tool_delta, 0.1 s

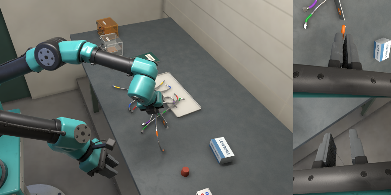R -82 754 463, 69 71 -10, -3 -10 -99, 26. L 68 784 771, 33 86 38, 94 -32 -8, 4. Camera 953, 3 69 73, 100 -4 0

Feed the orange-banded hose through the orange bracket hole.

R500500500 L487487526500502510496
